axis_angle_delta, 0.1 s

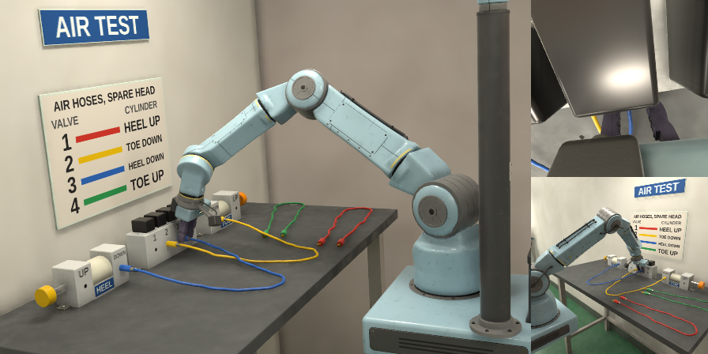R 724 -6 868, 32 -1 -95, 0 -100 1, 27. Base. Camera -246 1396 1346, 45 -87 -20, -89 -45 -7

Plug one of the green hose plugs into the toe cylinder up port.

position: 0.0 0.3 0.0
base: 0.0 0.0 0.0
